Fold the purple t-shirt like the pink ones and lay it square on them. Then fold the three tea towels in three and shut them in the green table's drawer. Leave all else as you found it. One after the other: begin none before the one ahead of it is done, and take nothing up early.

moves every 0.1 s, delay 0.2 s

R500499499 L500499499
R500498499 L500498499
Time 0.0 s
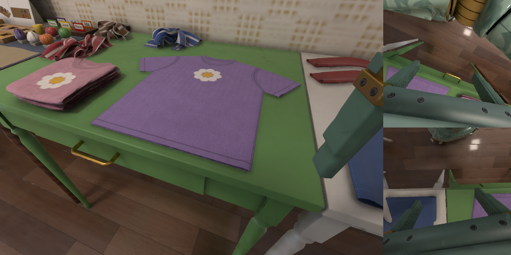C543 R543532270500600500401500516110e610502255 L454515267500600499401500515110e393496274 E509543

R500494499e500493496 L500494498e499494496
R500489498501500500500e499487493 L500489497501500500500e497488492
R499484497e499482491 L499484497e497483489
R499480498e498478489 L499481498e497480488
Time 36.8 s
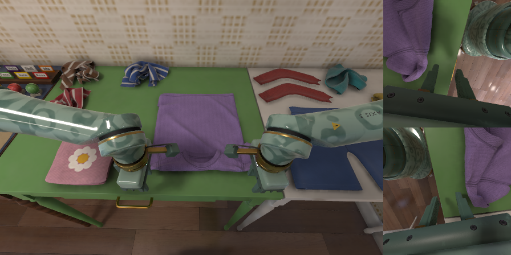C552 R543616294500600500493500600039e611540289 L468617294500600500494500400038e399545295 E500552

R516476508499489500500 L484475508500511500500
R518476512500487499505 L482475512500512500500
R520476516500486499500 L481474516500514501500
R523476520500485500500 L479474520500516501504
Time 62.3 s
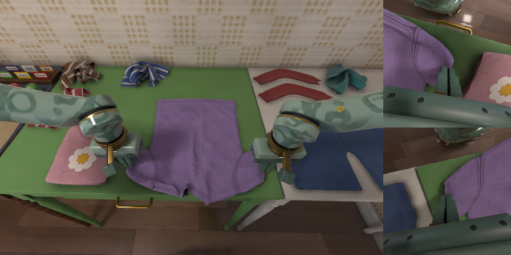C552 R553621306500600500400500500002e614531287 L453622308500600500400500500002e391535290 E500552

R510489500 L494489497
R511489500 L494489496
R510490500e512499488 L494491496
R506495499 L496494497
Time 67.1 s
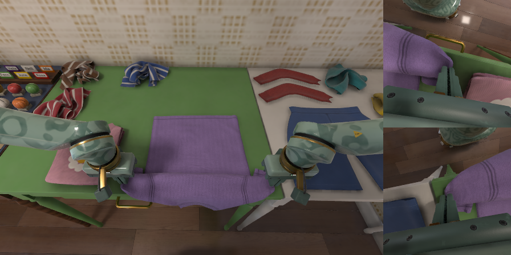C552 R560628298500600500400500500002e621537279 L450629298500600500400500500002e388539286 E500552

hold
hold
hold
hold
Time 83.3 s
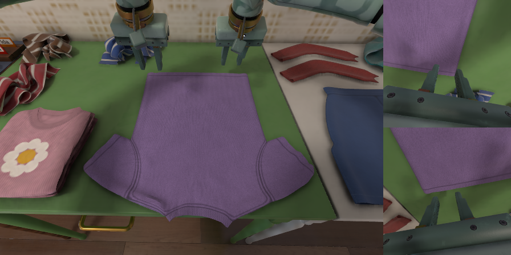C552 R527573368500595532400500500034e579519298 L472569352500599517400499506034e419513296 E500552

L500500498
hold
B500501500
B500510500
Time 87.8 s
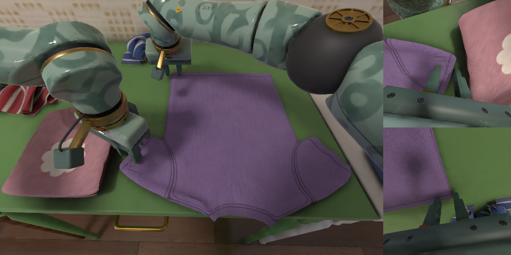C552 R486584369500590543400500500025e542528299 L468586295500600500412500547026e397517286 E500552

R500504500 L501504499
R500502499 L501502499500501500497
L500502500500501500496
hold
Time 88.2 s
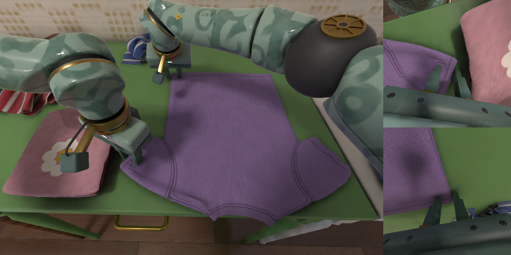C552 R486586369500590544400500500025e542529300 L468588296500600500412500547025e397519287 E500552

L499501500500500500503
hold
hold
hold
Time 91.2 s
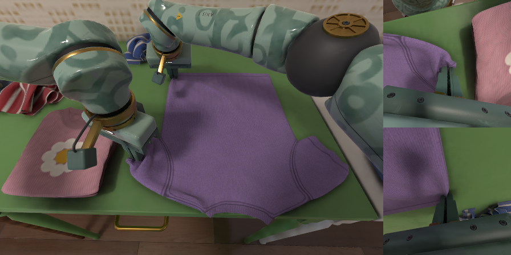C552 R486586369499590544400499500002e543529300 L472584296500600500409500541003e401517289 E500552

R502496500500499502500 L516485499500494500500
R501496500500499503500 L516485499500493500500
R502495499500500503500 L516486499500493500500
R503495499500500503500 L516486499500494500500
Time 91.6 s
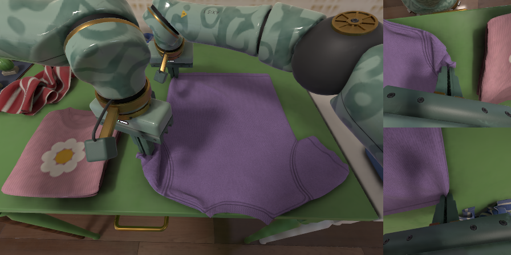C552 R486585369497590544400497499002e545529300 L479577295500600500405500533003e407513291 E500552

R504494500500499503500 L516485499500494500500
R506493500500499504500 L516485499500493500500
R509491499500499505500 L516484499500494500500
R513489499499498506500 L516484499500494501500
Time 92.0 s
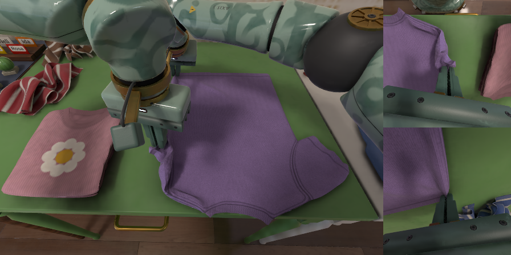C552 R488583369493590544400493498002e549528301 L486571295499600500403499523003e414510293 E500552

R515487499499498507500 L517484499500494502500
R517488499499499507500e529503501 L517485499500494502500
R517489499499498507500e528504500 L516486499501494502500
R517490500499498508500 L516488499501493502500
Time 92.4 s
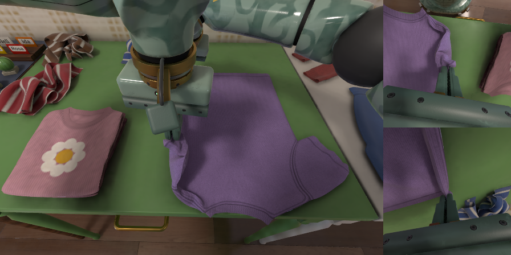C552 R493579369484589543401484496002e560526302 L493564296497600500401498514003e422505294 E500552

R515492500499498507500 L516492499500493502500
R514496499499498507500 L516496499500493502500
R512500499499499507500 L515499499501493502500
R512503499499499507500 L516503499501493502500
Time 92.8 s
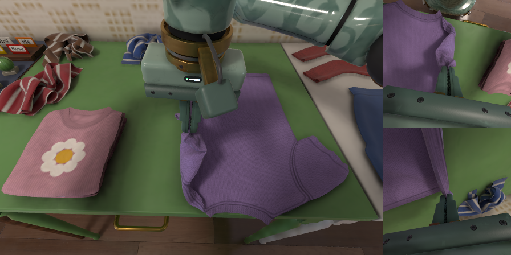C552 R500574369473587541404473494002e571528301 L500559296494600500400494504003e431501294 E500552

R511506499499498506500 L515508499501492502500
R511510500498498506500 L515511500501492502500
R510511500499498506500 L515513500501492502500
R510511499499499506500 L515515499501492502500
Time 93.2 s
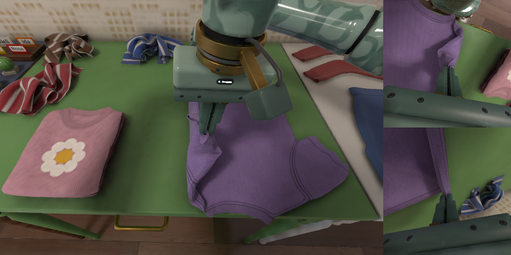C552 R505576369464585539407464492002e580532300 L507561295490600500401490492003e440501294 E500552

R508509499499499505500 L515515499501492502500
R506507500500499504500 L514515499501492502500
R503505499500499503500 L515515499501492502500
R502503499500500502500 L515515499502493501500
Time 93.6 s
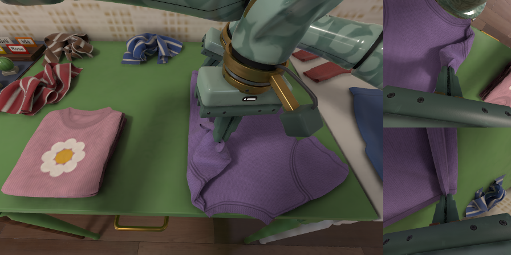C552 R509580369456582536411456491002e586538298 L514567296487599500403487480003e449505295 E500552

R502503499500500502500 L515515499502493501500
R502503499 L516515499501493502500
R502502500500500501500 L516516499501493502500
R501501500500500501500 L516517500502493502500
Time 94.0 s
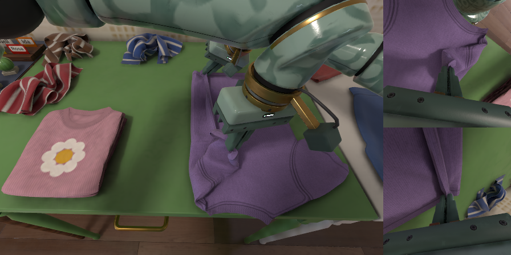C552 R511583369453580536412453491002e588540297 L520574296484599500406485469003e458509295 E500552

L516518500502494502500
R500500499 L515517499501494502500
L509511499
hold
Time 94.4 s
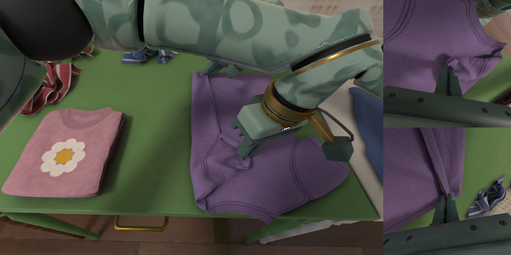C552 R511584369452580536413452491002e588541297 L527582296480598500411482459003e468514294 E500552

hold
L500499499
hold
hold
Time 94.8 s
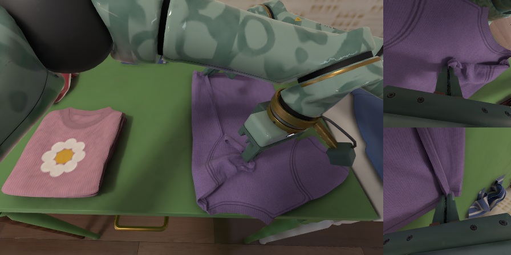C552 R511584369452580536413452491002e589541297 L530585296479598500412481457003e470516293 E500552

hold
R501500500500500501512 L500499499500500500512
R502500500500500501520 L501499499500500500519
R502499499 L502500500
R503500499 L504500500
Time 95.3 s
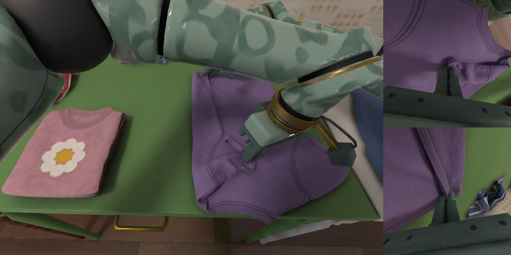C552 R511584369451580536413451491014e589541297 L530585295479598500412481457008e470516293 E500552

R506500499 L507499500
R509499499 L509498501
R512499499 L510497502
R514497500500500499503 L509496501500500500503
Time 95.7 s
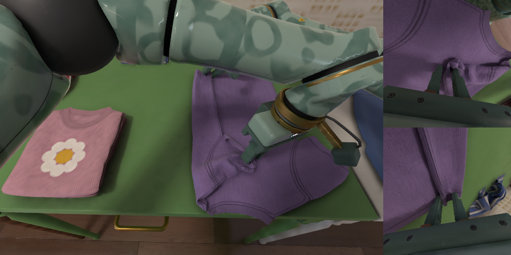C552 R513584369451580536413451491022e590541296 L532584296479598500412481457022e473516292 E500552

R515492498499501497500 L505491500500500498500
R515486495498503494500 L500485498500500496500
R515479492496505491500 L497479498501500494500e484494506
R516475489494506489500 L497475498501500493500e481492506
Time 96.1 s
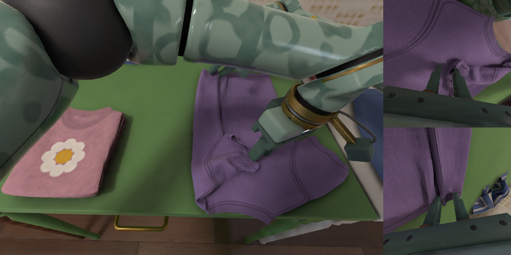C552 R519582369453581535412452492025e593540295 L535582296480598500412482457025e475515291 E500552

R517475487494505488500 L496476497500500493500
R517479486495504488500 L496479498500500494500
R518484486495503490500 L494483500500500495500
R519489485495501492500 L491488501500501497500
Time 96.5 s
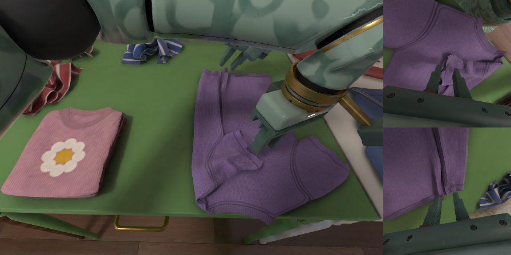C552 R526573364468589533406466501025e594529294 L534573296490599500410491456025e468511293 E500552

R520492484496500493500 L487490504500502498500
R520492482496501493500 L484490506501502499500
R520492480496501493500 L480490508502503499500
R521493480496500493500 L476491510502504498500
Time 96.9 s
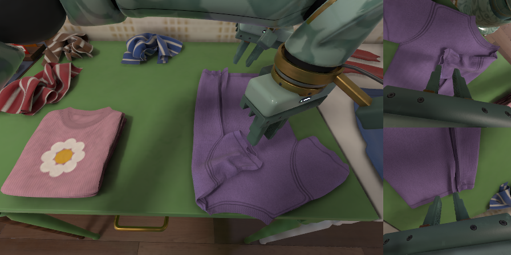C552 R535567358481594527402478506025e597521292 L530567296496600501409496458025e460509294 E500552

R521494478495500494500 L472492512502505499500
R522494477495501494500 L469492515502506499500
R523494475495501495500 L465492516503506499500
R523495474495500496500 L463494517503506500500
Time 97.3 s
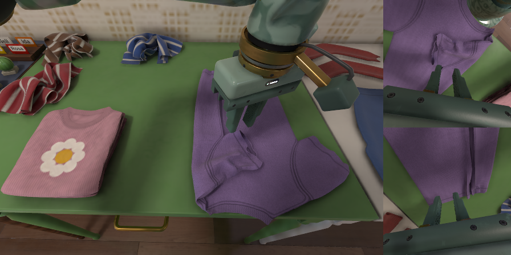C552 R544564349490597522401489507025e602516288 L520563301498600504407500463025e449506295 E500552

R524497472495500496500 L460495520504507501500
R525497471495500496500 L457496522504508501500
R525498470495500497500 L454496523504508501500
R524499471495500498500 L456497522504507501500
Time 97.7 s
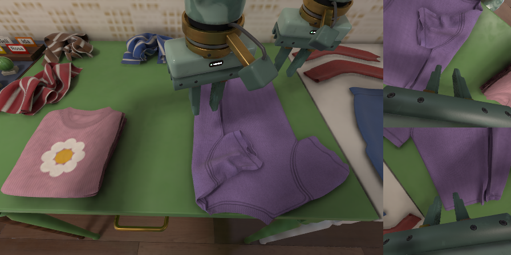C552 R554563338497599515400496509025e610513281 L503560309500600509404502473025e432504295 E500552

R515499482496500499500 L473498513503504501500
R505499493
hold
L501500499500500500500
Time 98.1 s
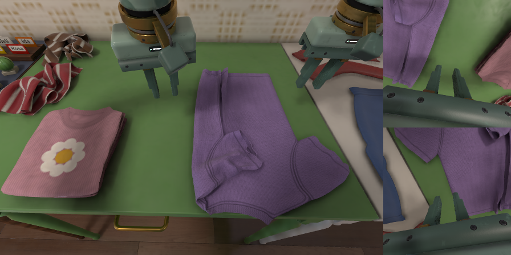C552 R564562328500600510400499509025e617513274 L487560317500599514402503482025e417503291 E500552

B500499500
B500493500
B500481500
L502499500 B500467500
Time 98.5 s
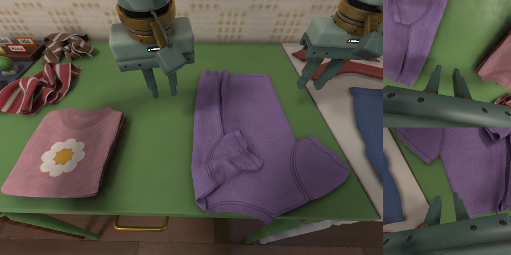C552 R564562327500600509400500509025e617513274 L486560317500599514401503483025e417503291 E500552

B500457500
B500450500
B500446500
B500446500
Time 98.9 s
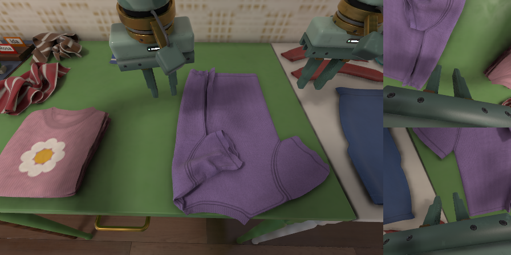C552 R564562328500600508400500509025e617513274 L486560317500599514402503483025e417503291 E500552

B500450500
B500459500
B500470500
B500483500
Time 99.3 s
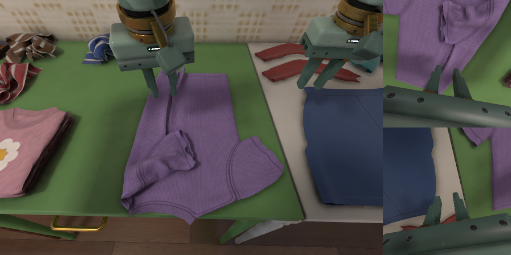C552 R564562328500600508400499509025e616513274 L486560317500599514401502483025e416503291 E500552

hold
hold
hold
hold
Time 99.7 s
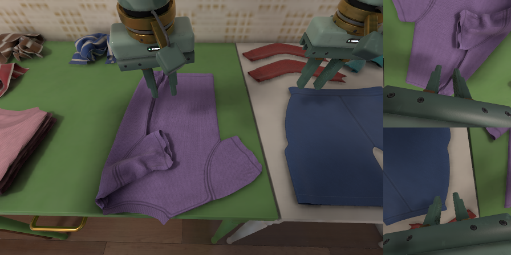C552 R564562328500600508400499509025e617513274 L486560317500599514402502483025e416503291 E500552

hold
hold
hold
R486501483498495500500 L496502515502504501514
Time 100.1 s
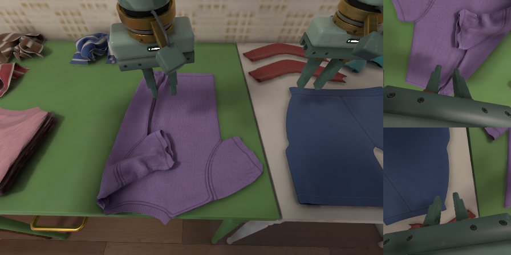C552 R564562328500600508400500509025e617513274 L486560317500599514402503483025e417503291 E500552

R473503468497490499500 L493505530503507501524
R469504465496488499500 L491506535503507501500
R471504467496488500500 L492507534504507501508
R473505469496488500500 L493508534504507501500
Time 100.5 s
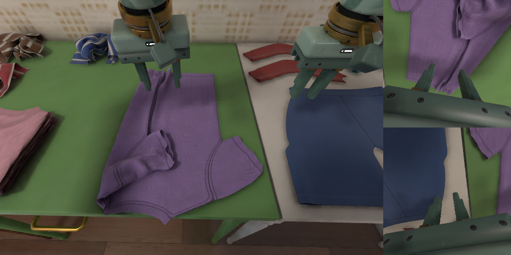C552 R556563319501600506400501499025e616512274 L484561326500599517401502489049e417504291 E500552

R475506473497488500500 L494508533504505501503
R478507477498489500500 L494509533504503501500
R482507481499489500500 L496509532504502501500
R484507484499489501500 L496509531504501500500
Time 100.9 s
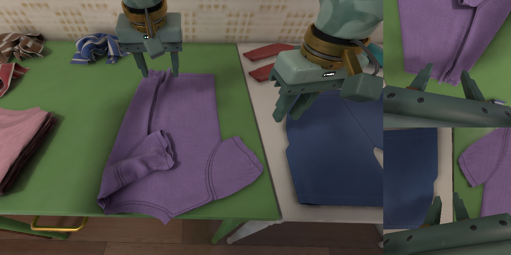C552 R545566306501600501402501481025e613512278 L481565341500598522400501498060e418507293 E500552

R485509486499490501500 L496510531504501500500
R487510488500490500500 L497512531504500500500
R489510490500490500500 L498513530503500500503
R491511492500490500500 L498513529503500500500
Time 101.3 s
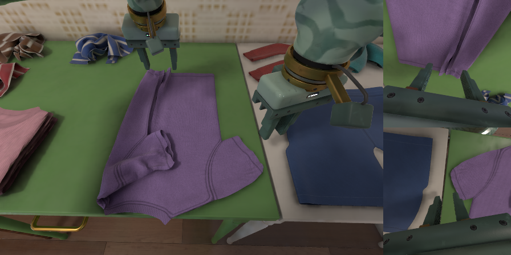C552 R538569300500600500406500466025e609513282 L479570355500596526400500500060e422511296 E500552

R493512495500491500500 L498513527504500499500
R496507497 L499508516
hold
R500499499500499501500
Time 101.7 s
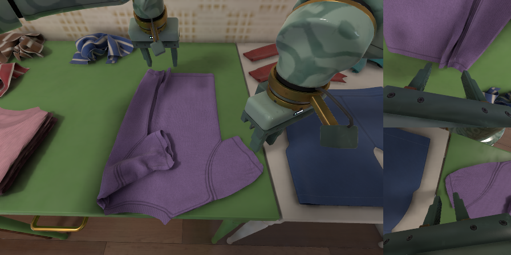C552 R534574297501600500412501453025e606514285 L478576367500595530400500500063e427517298 E500552

hold
R500500500500500500500
hold
R500499499
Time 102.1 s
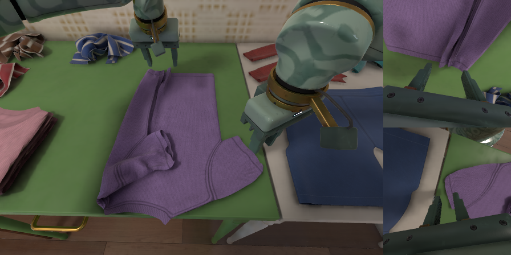C552 R534575297500600500412500453025e606515285 L478576368500595531400500500063e427518299 E500552

hold
hold
L501507500500499502500
L502515501500499503500
L502517501
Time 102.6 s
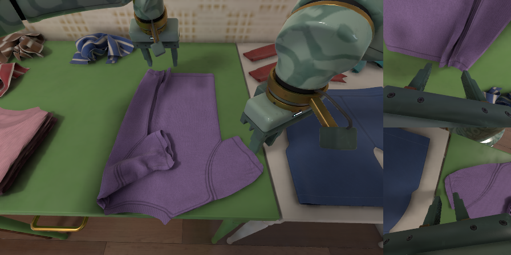C552 R534575297500600500412500453025e606515285 L478576368500595531400500500063e427518299 E500552

L500515500500500501500
L500513499500500501500
L500510500
L500508500
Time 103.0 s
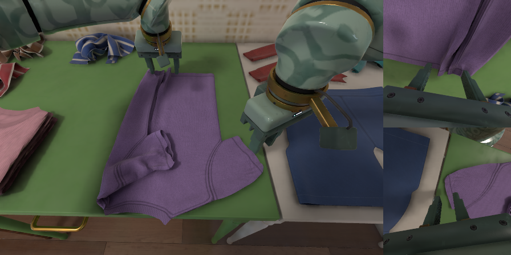C552 R534575297500600500412500453025e606515285 L478583368497595531400497499063e430521300 E500552

L500507499
L500504499
L500501500500500500497
hold
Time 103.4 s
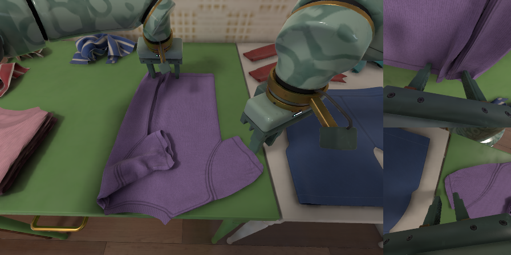C552 R534575297500600500412500453025e606515285 L478587368497595531400497500063e430523300 E500552

hold
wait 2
L500500499500500500508
L499500499
L497500500500500500507
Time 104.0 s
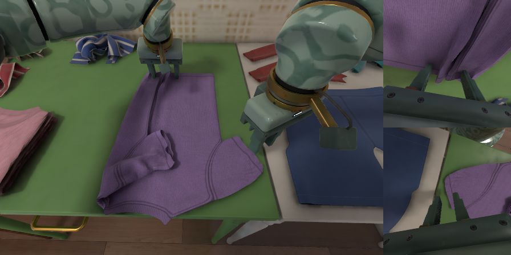C552 R534575297500600500412500453025e606515285 L478587368497595531400497500060e430523300 E500552

L496500500
L496500500500500500505
L497500500
L497500499500500499506
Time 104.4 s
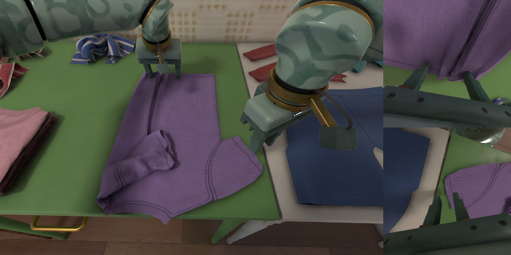C552 R534575297500600500412500453025e606515285 L477587368497595531400497500079e429523300 E500552

L496500499
L496500500500500500506
L497500500
L497500500500500500506
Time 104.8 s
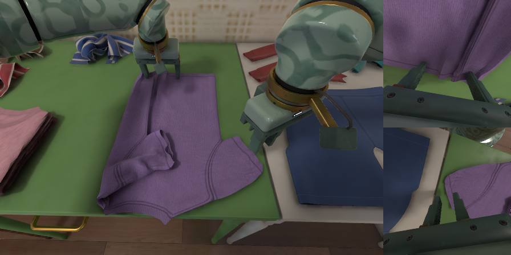C552 R534575297500600500412500453025e606515285 L476587368497595531400497500091e428523300 E500552

L496499500
L497500500
L498500499
hold
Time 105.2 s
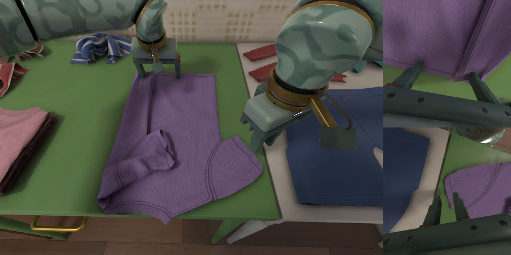C552 R534575297500600500412500453025e606515285 L474587368497595531400497500097e427523300 E500552

hold
hold
R500500499 L500490500
R500501499 L500482500
R500502499 L500481499
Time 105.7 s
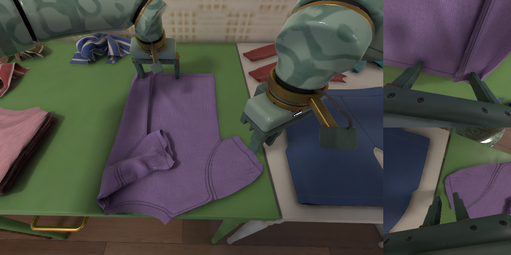C552 R534575297500600500412500453025e606515285 L474587368497595531400497500097e426523300 E500552

R500502500 L501484499501500500491
R500502500 L507488499
R500502499 L514491499501500499480
R500502499 L525493498502500499500
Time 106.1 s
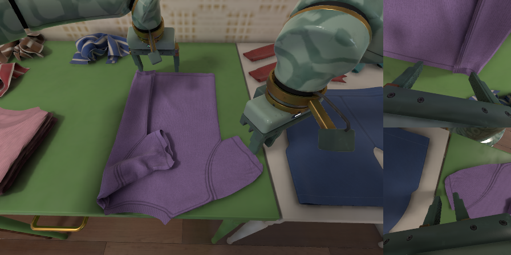C552 R534575297500600500412500453025e606515285 L474580368497595531400497500089e426519299 E500552

R499502499 L534494498504500499478
R499502499 L540495498505500499500
R498503498 L543496498505500499487
R498503498 L540497498504501499500
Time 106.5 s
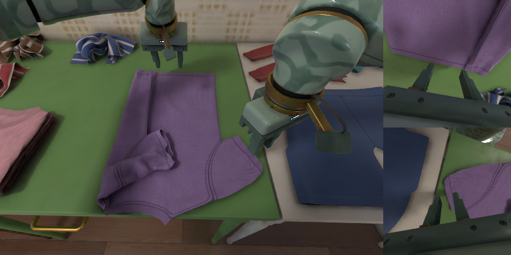C552 R534577297500600500412500453025e606516285 L484577368498594534400499499047e433518299 E500552

R498504499 L538499498504501499495
R498505499 L535503498504500499500
R498507498 L532508499503500500497
R498509498 L527513499502500500500
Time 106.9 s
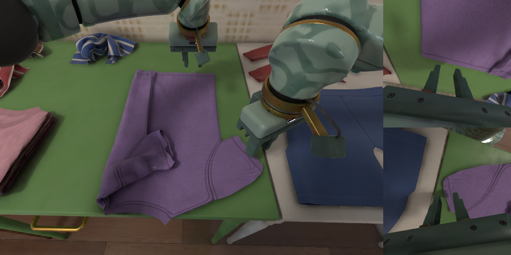C552 R533578296500600500412500453025e605517286 L500576368500592540400500500029e447519300 E500552

R499510498 L519515499502500500500
R499510499 L510514499
R500509499 L503513499
R500509499 L500512500
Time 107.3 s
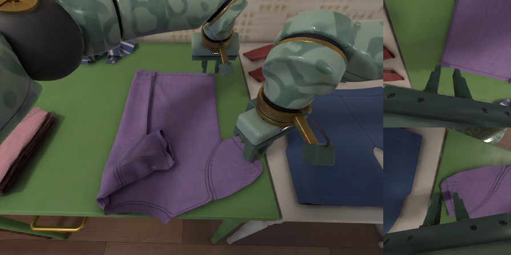C552 R533582296500600500412500453025e604519287 L514581367500590543400500500026e458523299 E500552

R500509500 L500510500
R500505500 L500506499
hold
hold
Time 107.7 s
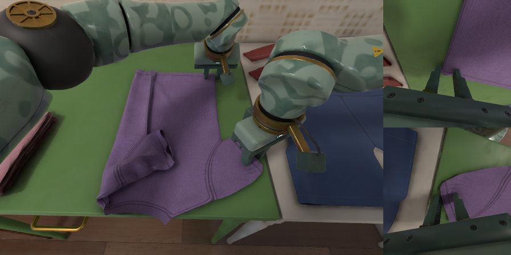C552 R533587296500600500412500453025e604522288 L515587367500590544400500500026e459526299 E500552

hold
R500501499500500500494 L500501500500500500494
hold
hold
hold
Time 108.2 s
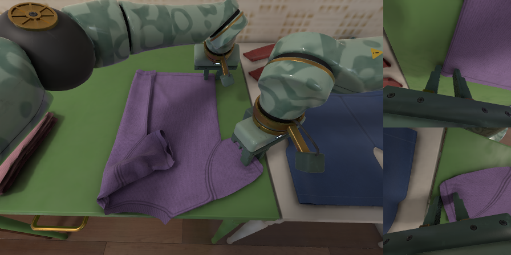C552 R533587296500600500412500453023e604522288 L515587368500590544400500500024e459527299 E500552

R500501500 L500501499500500499497
hold
hold
hold
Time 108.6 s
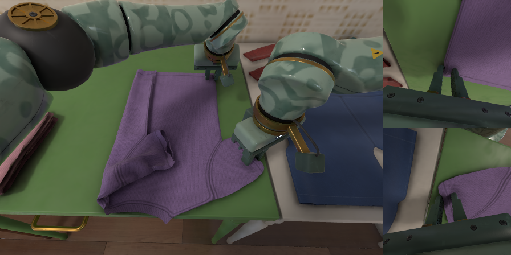C552 R532587296500600500412500453019e604522288 L515587367500590544400500500017e458527299 E500552

R500501500500500500493 L500501500499500500495
hold
hold
hold
